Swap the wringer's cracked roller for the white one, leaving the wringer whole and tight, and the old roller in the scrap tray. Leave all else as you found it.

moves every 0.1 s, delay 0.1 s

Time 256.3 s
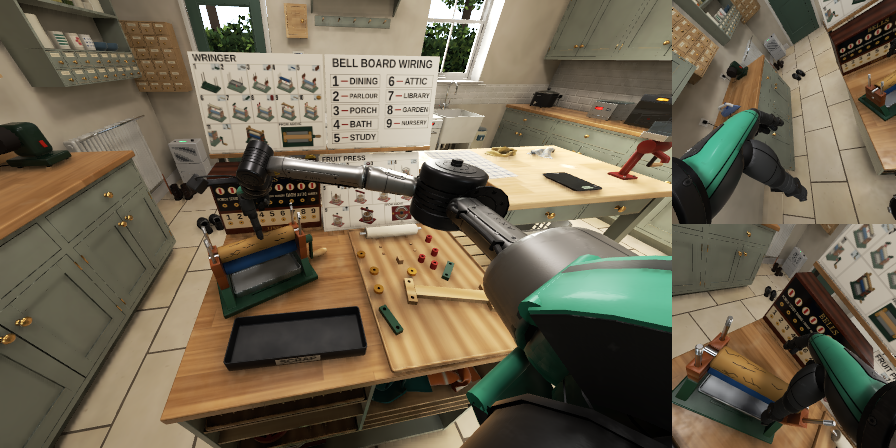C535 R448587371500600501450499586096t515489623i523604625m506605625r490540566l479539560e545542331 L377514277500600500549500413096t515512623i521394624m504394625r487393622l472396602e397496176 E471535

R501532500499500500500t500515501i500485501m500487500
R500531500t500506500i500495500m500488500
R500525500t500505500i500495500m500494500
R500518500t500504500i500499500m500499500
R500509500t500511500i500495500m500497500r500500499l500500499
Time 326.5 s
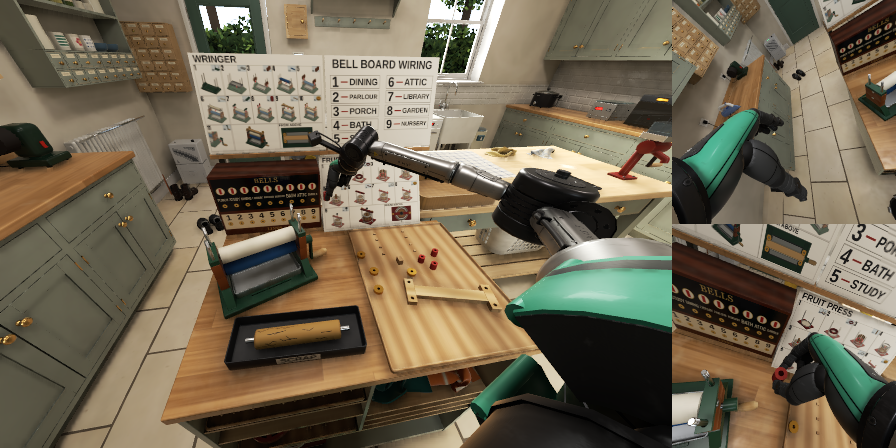C535 R490579401470595497490500600007t515531624i516560625m507545562r490542556l478541551e575541326 L377515277500600500549500413096t515512623i521394624m504394625r487393622l472396602e396496176 E471535

R450486484501486501500
R450490480500487501500
R451495476500487500500
R452498474500487500500
R452499474500487500500
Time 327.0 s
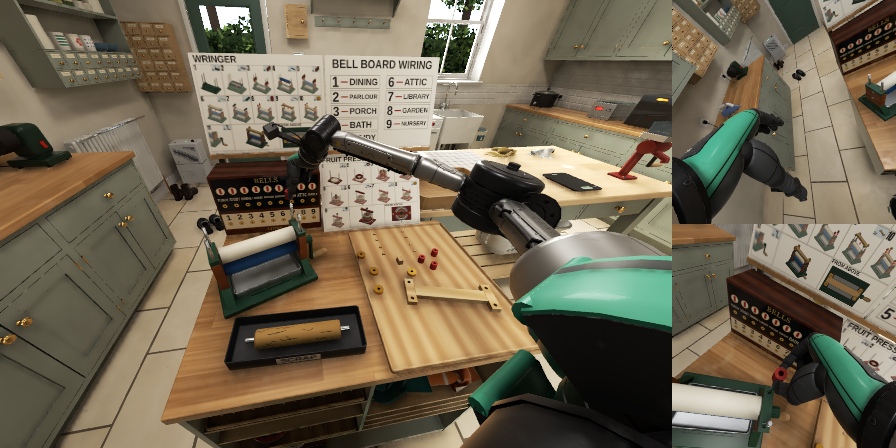C535 R466575392471595490468500595007t515531624i516560625m507545562r490542556l478541551e563541330 L377515277500600500549500413096t515512623i521394624m504394625r487393622l472396602e397496176 E471535

R452499473500487500500e470497504
R452499473500487500500
R452499472500487501500
R453500473500487501500
R455500474501487501500
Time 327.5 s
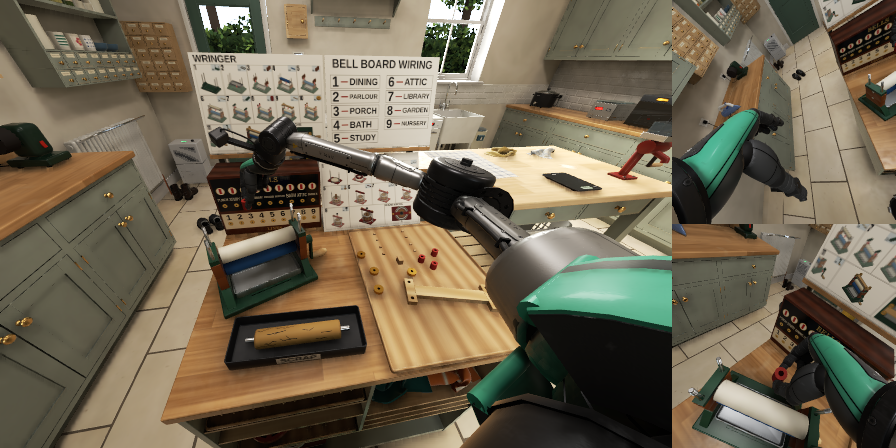C535 R439575376475595482444500583007t515531624i516560625m507545562r490542556l478541551e543541331 L377514277500600500549500413096t515512623i521394624m504394625r487393622l472396602e397496176 E471535

R461500478501489500500
R469500482500491500500
R479502487500494500500
R487503492500497501500
R495503497500499501500
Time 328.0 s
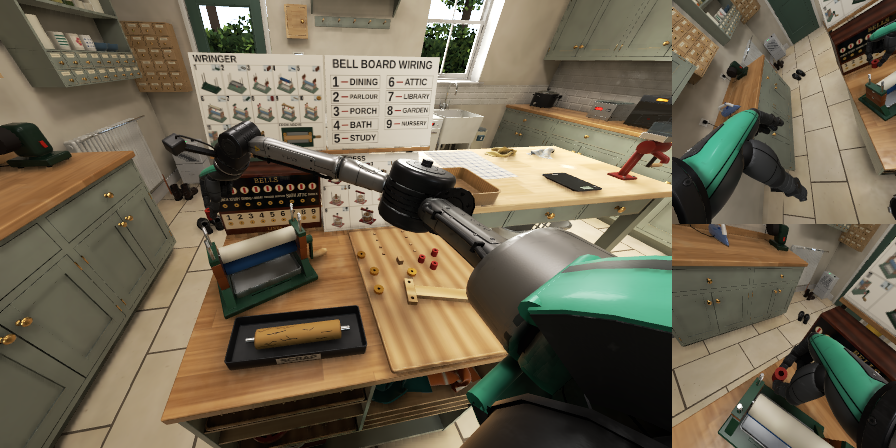C535 R424575367477595479433500574007t515531624i516560625m507545562r490542556l478541551e531541329 L377515277500600500549500413096t515512623i521394624m504394625r487393622l472396602e397496176 E471535

hold
hold
hold
hold
R493500494498500498500
R487501489496500496500
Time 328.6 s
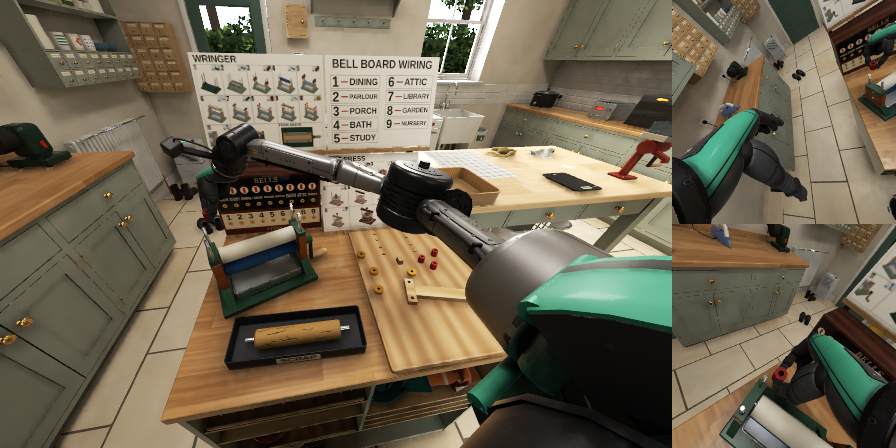C535 R424576367477595479433500574007t515531624i516560625m507545562r490542556l478541551e531541329 L377514277500600500549500413096t515512623i521394624m504394625r487393622l472396602e397496176 E471535

R489504491
R495507496499500498500
R499505499
hold
hold
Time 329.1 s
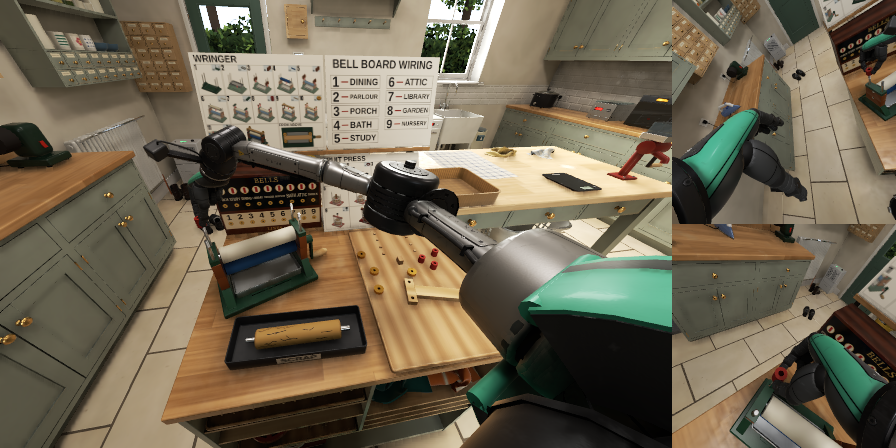C535 R420578363481595476433506574007t515531624i516560625m507545562r490542556l478541551e525541328 L377515277500600500549500413096t515512623i521394624m504394625r487393622l472396602e397496176 E471535

hold
hold
R500501500
hold
R501503500
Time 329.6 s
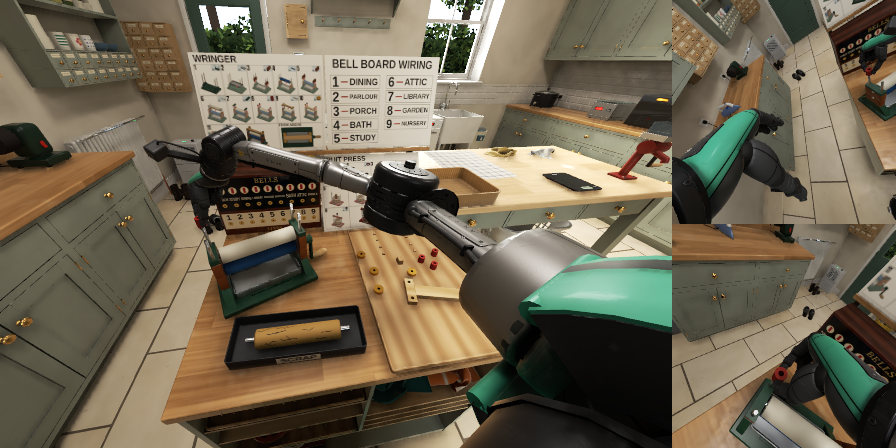C535 R420578363481595476433506574007t515531624i516560625m507545562r490542556l478541551e525541328 L377514277500600500549500413096t515512623i521394624m504394625r487393622l472396602e397496176 E471535

R501505500
R500506500
R500505500
R500505500
R500506501
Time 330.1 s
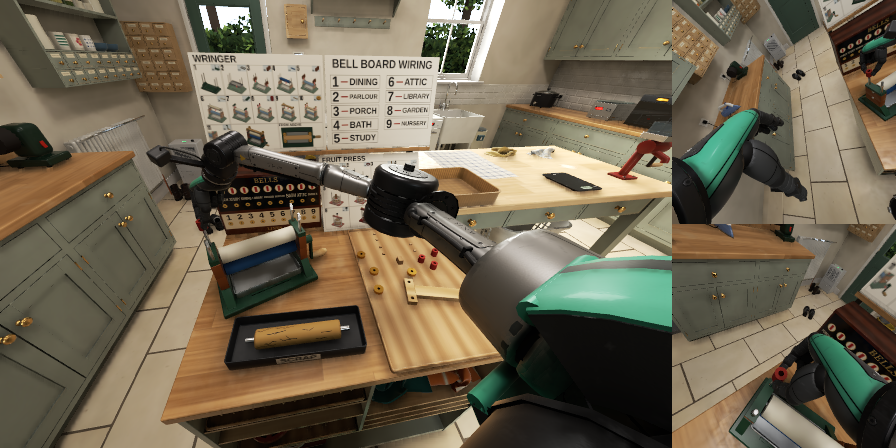C535 R420581363481595476433505574007t515531624i516560625m507545562r490542556l478541551e525542328 L377514277500600500549500413096t515512623i521394624m504394625r487393622l472396602e397496176 E471535

R499506501
R500506500
R500506500t499514496r500501499
R500506500
R500505500
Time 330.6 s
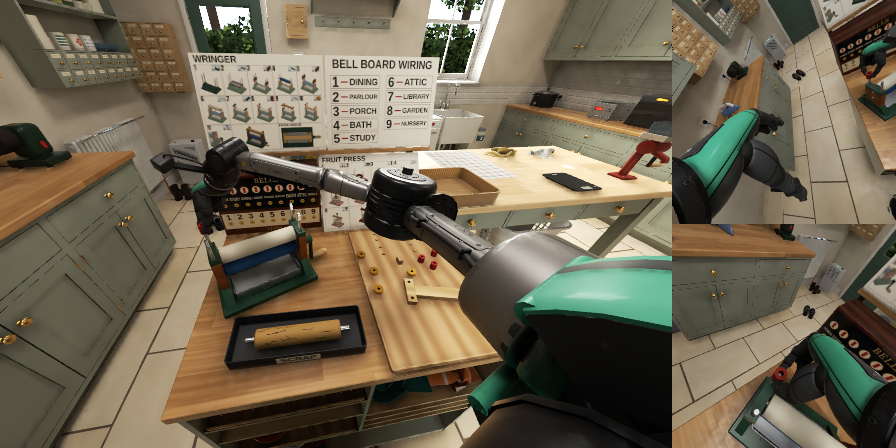C535 R420584364481595476433505574007t515531624i516560625m507545562r490543556l478541551e525543327 L377514277500600500549500413096t515512623i521394624m504394625r487393622l472396602e397496176 E471535

hold
R500501501
Rt502514496
hold
R501503500
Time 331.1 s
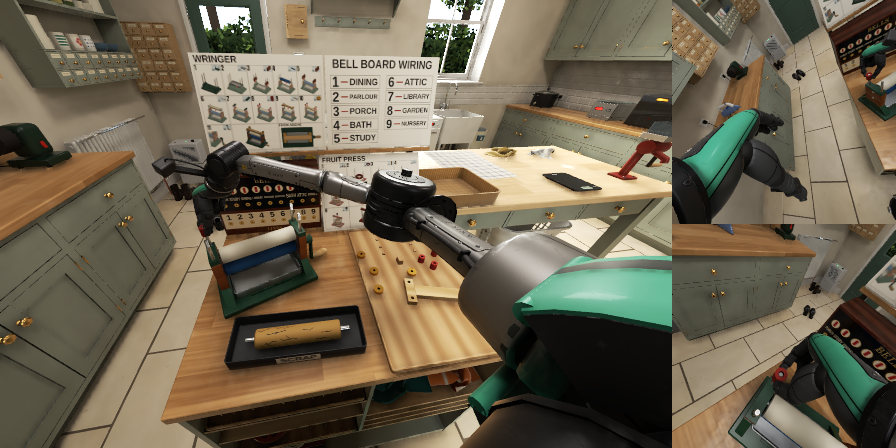C535 R420585364481595476433505574007t514531624i516560625m507545562r490543555l478541551e525544328 L377514277500600500549500413096t515512623i521394624m504394625r487393622l472396602e396496176 E471535

R501513499502500502500
R502522498504500504500
R502521498
R501514498
R501508499
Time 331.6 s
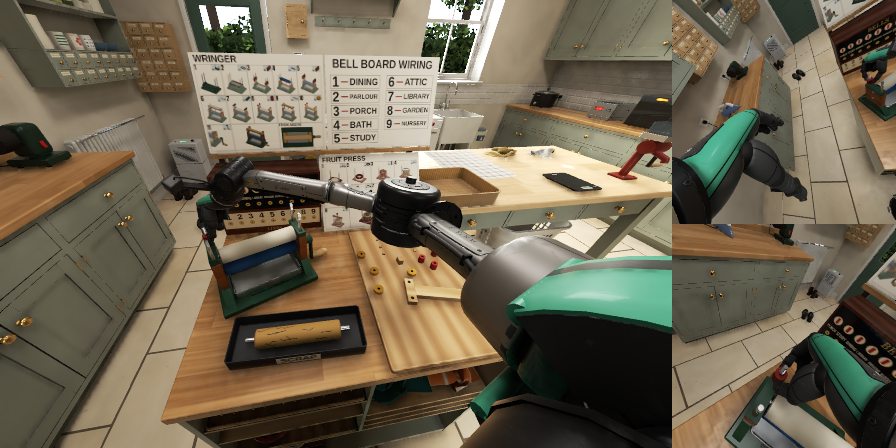C535 R420593363478595479433500574007t514531624i516560625m507545562r490543555l478541551e528548328 L377514277500600500549500413096t515512623i521394624m504394625r487393622l472396602e397496176 E471535

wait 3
Rt501509497i501490497
Rt500503499i500497499
R500499500t500499500i500501500
Rt500498500i500501500
Rt500498500i500501500
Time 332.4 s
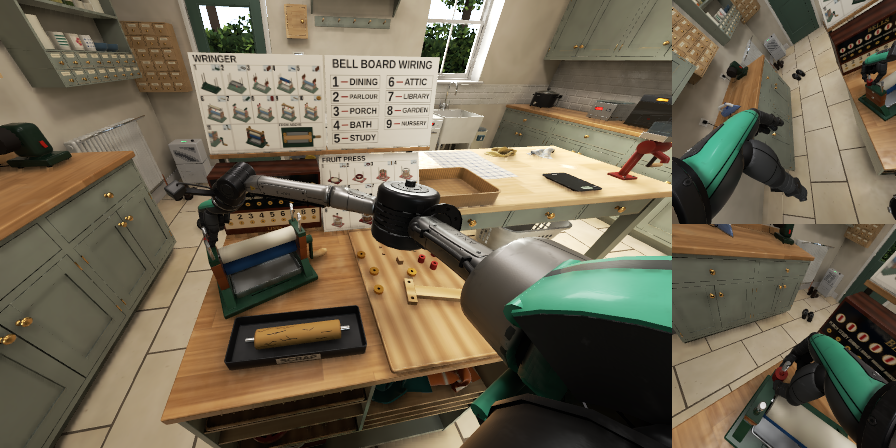C535 R420594363478595479433501574009t514530624i515563625m507545562r490543555l478541551e528548328 L377514277500600500549500413096t515512623i521394624m504394625r487393622l472396602e397496176 E471535

Rt500498500i500502500
Rt500494500i500506500m500500502r500499502l500499501
Rt501489500i500512500m500499505r500499504l500499503
Rm500498508r500498507l501498506
Rm500498508
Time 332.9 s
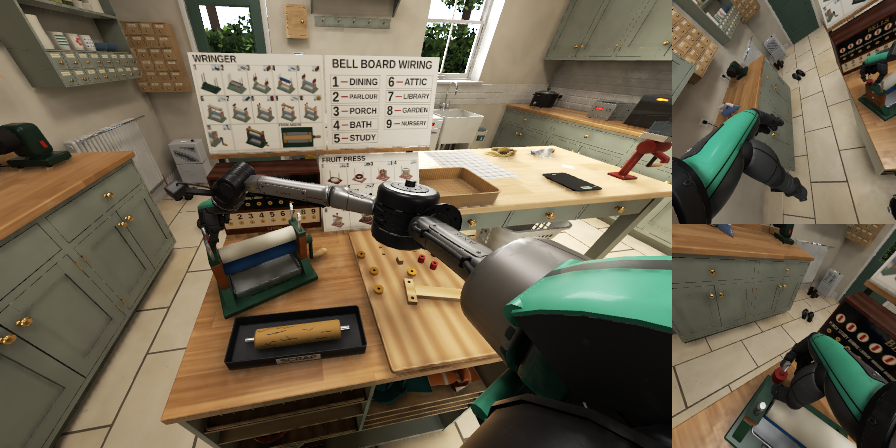C535 R420594363478595479433500574023t515520624i515573625m507544567r490541559l478540554e528548328 L377514277500600500549500413096t515512623i521394624m504394625r487393622l472396602e397496176 E471535

Rm500500506r500499503
Rm500501504r500500502l500500502
Rr500500502l500500502
hold
R500496499r500500502l500500502
R500483499
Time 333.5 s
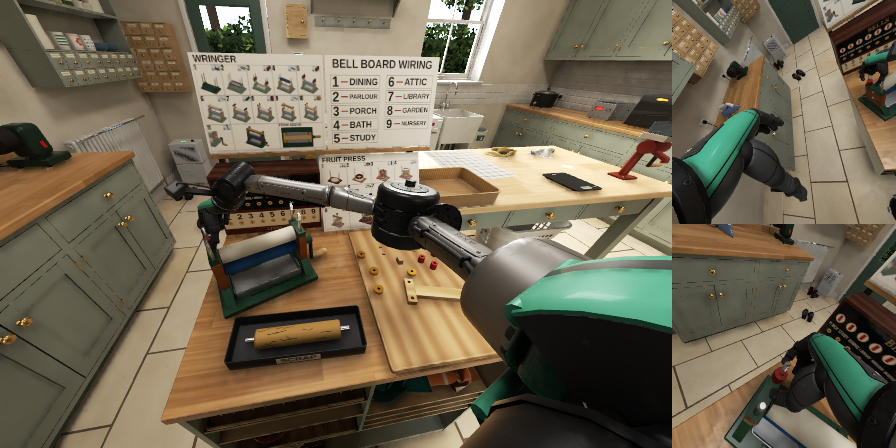C535 R420594363478595479433500574027t515518624i515575625m507544574r490541564l479539558e528548328 L377514277500600500549500413096t515512623i521394624m504394625r487393622l472396602e397496176 E471535

R500470500
R500463500r500500501
R501464500
R505472502500501500500
R510483505500503500500
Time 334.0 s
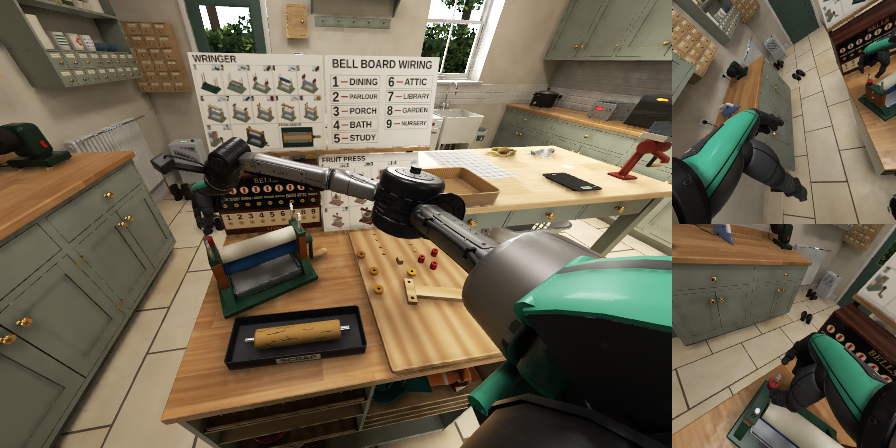C535 R420580363478595479433500574027t515518624i515575625m507544574r490541566l478539560e528542329 L377514277500600500549500413096t515512623i521394624m504394625r487393622l472396602e397496176 E471535

R519492510500505500500
R527497516500507500500
R537500522500510500500
R544501525500512500500
R548500526500513500500
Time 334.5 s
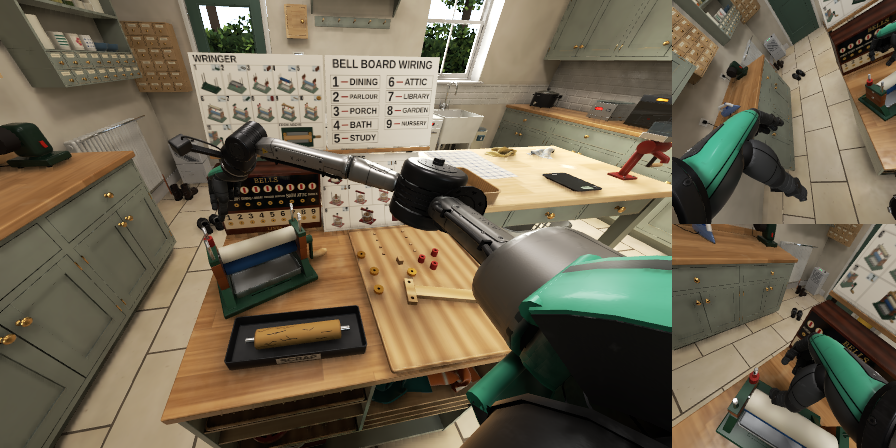C535 R431575370475595482441500581027t515518624i515575625m507544574r490541566l478539560e538540331 L377515277500600500549500413096t515512623i521394624m504394625r487393622l472396602e397496176 E471535

R548500527500513500500
R548499527499513500500
R547499527499513500500
R547499527500513500500
R548500527500513499500
